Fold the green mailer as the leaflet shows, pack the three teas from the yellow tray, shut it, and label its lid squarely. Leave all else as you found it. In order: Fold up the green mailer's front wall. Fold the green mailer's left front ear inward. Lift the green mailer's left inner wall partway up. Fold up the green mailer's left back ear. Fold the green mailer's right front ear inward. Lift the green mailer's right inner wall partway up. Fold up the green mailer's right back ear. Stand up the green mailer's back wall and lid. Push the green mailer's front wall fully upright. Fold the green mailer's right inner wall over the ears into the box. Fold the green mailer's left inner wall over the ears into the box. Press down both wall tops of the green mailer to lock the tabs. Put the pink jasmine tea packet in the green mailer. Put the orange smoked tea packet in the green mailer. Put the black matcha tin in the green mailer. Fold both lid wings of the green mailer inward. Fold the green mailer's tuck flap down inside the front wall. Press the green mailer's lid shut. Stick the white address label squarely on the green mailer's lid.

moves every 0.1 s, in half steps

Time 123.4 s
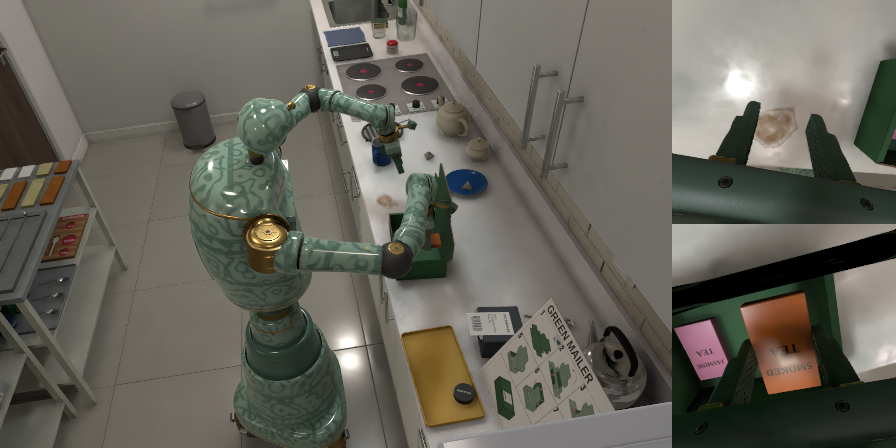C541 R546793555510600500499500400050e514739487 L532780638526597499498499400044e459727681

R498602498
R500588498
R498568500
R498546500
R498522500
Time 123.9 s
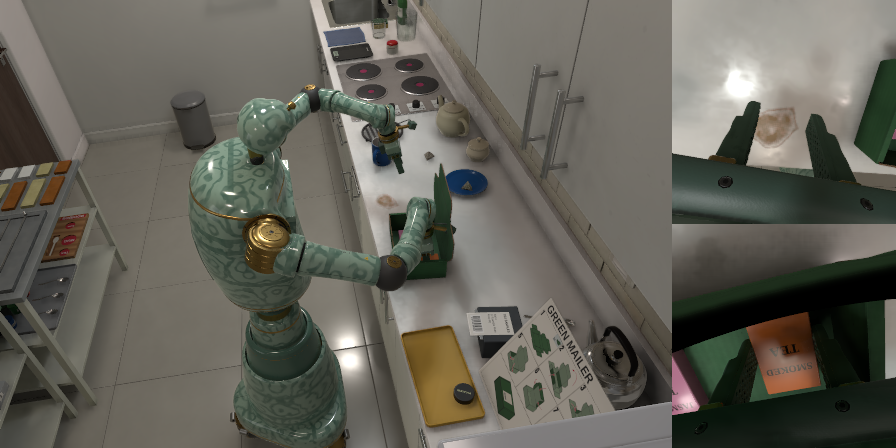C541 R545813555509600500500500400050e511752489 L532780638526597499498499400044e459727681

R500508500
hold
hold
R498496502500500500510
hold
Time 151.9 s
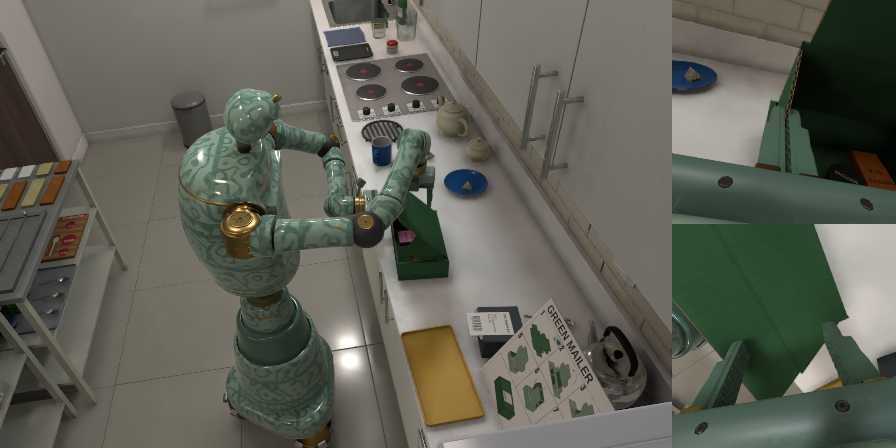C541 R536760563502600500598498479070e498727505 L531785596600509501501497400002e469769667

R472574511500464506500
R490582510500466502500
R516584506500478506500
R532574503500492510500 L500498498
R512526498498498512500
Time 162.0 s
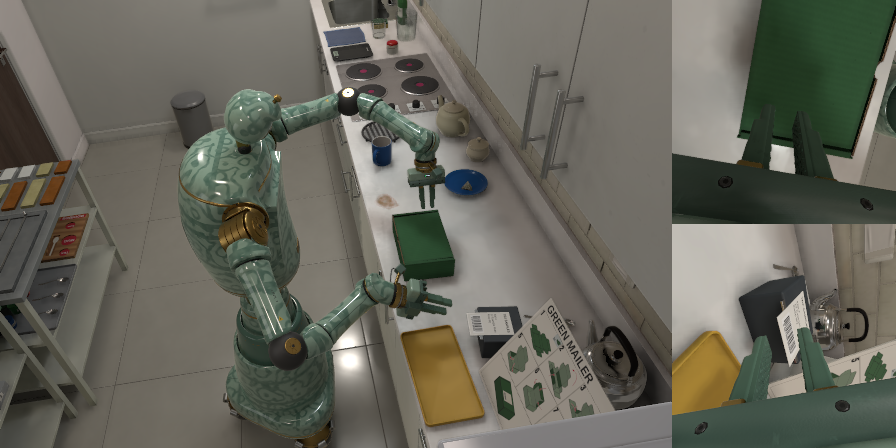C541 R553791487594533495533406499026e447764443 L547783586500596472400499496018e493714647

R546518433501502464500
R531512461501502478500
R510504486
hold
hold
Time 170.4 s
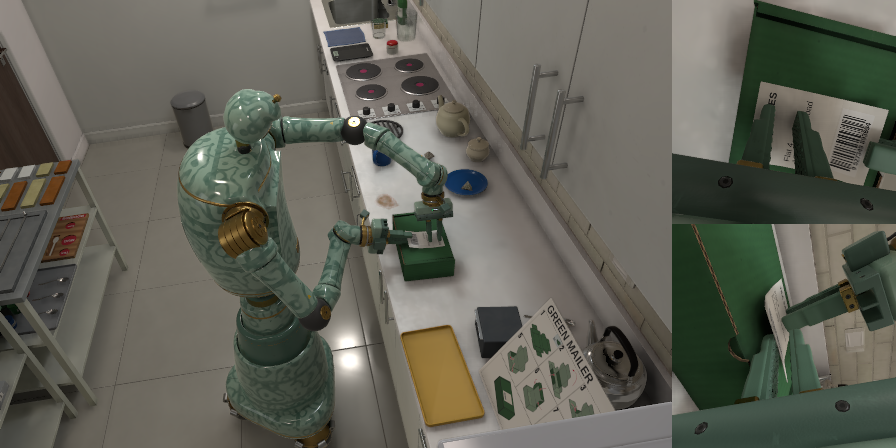C541 R535793564598520505520402501012e459793493 L549797561500596472400499496018e496726622

R464490493500500502500
R432480480500500506500 L500504500
R435474453500500514500 L498494500
R456472429499500522500e469502449 L492484500
R468470415497500526500e475494445 L470472497e499460528
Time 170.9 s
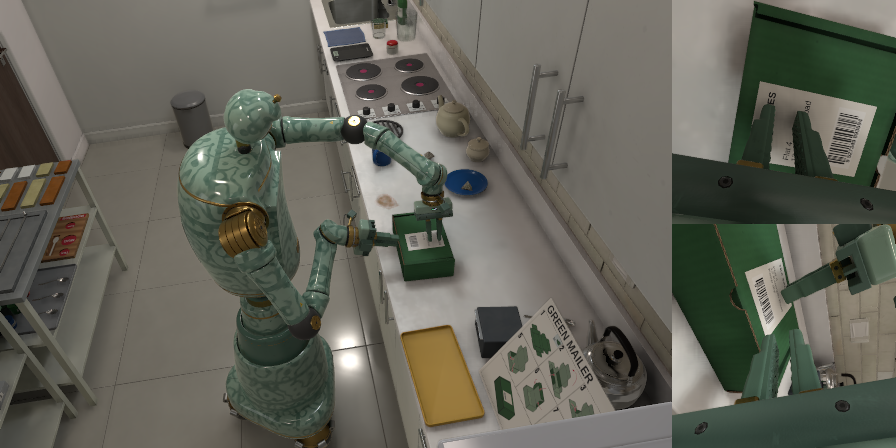C541 R523789555595529506529404502012e451795486 L549796561500596472400499496018e496725623

R468470413497500526500e473494451 L444474497e499446542
R466470413497502528500e471494457 L432490498
R468474419497502526500e475496465 L434512496
R479482448498500516500 L460524497498500500500
L486528500
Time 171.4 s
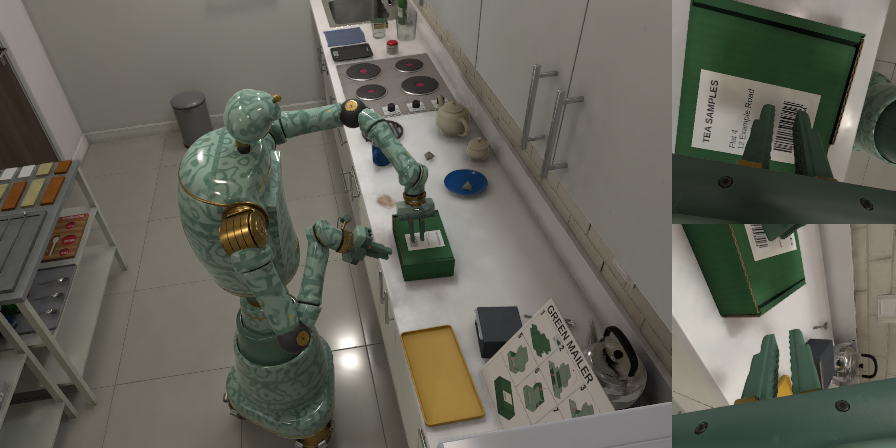C541 R515782536587549505549413503012e445793476 L535795560501596472400500496018e495716631

L498518502
hold
hold
hold
R500500500500500500540 L496488500500500502500
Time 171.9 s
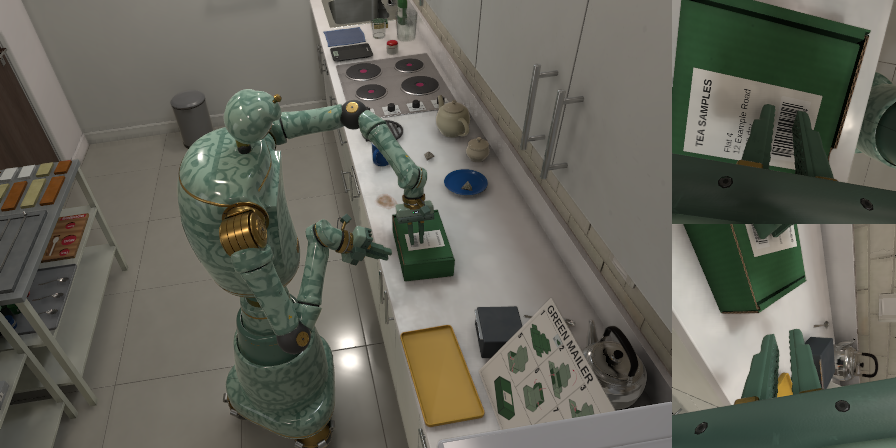C541 R515782535587549505549413503012e445794476 L535797561501596472400500496018e495718632

R500500500500500500540 L494472504
R500498500500500500539 L491448524
R498498500 L485434548
L482438574
L482452592e474460581
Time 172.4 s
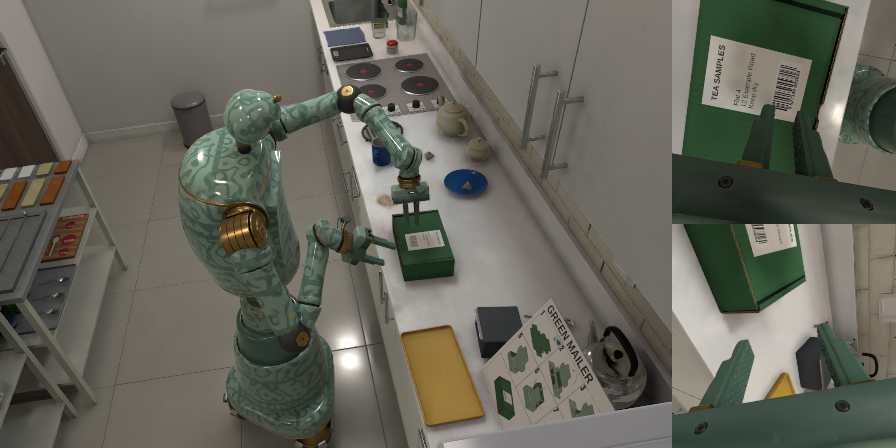C541 R515782535587549505549413503060e445794476 L532784572501596472400500496018e493709642

L482464600e468468587
L482466602e462472587
L482466602502500500500
L482470596
L487482562
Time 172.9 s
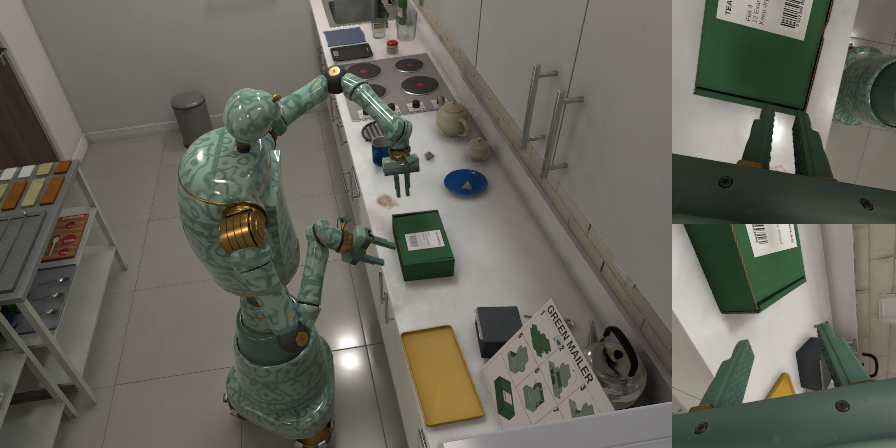C541 R515782535587549505549413503060e445793475 L528776595501596472400500496018e483703664

L495492524
hold
hold
hold
hold
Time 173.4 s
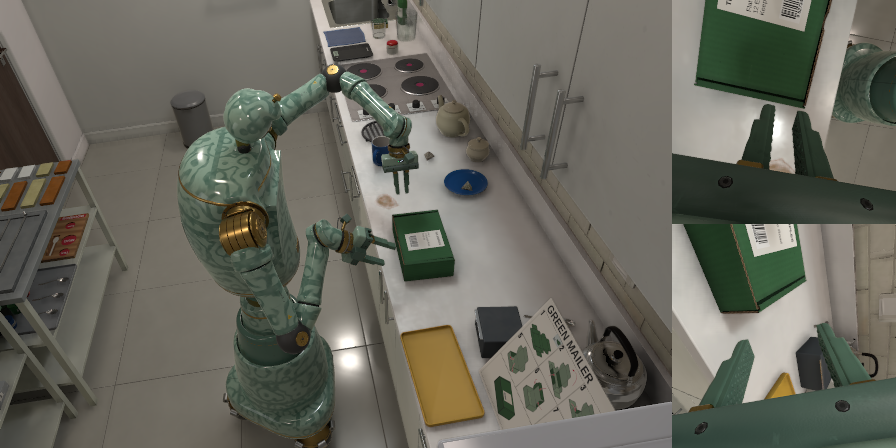C541 R515782535587549505549413503060e445793475 L528775598501596473400500496018e482703666

hold
hold
hold
hold
hold
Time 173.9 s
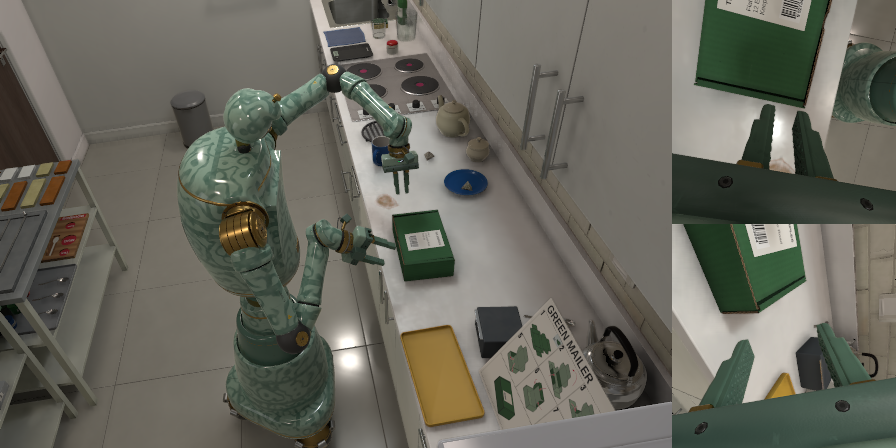C541 R515782535587549505549413503060e445793475 L528776598501596473400500496018e482703666

hold
hold
hold
hold
hold
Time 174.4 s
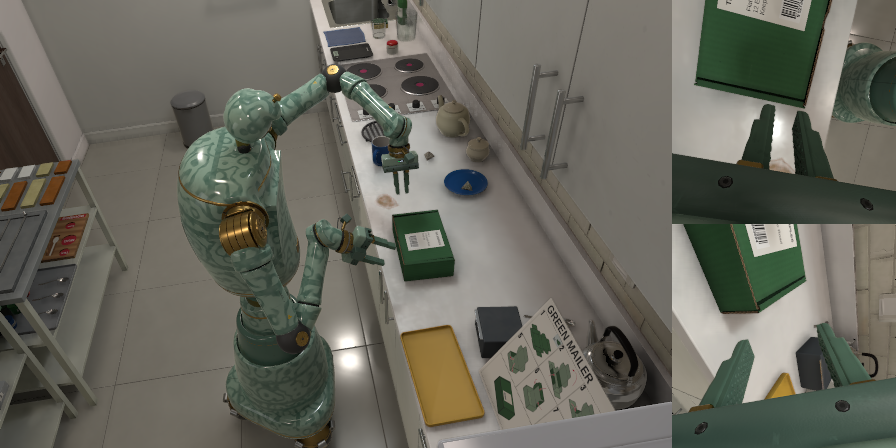C541 R515782535587549505549413503060e445793475 L528776598501596473400500496018e482703666

done
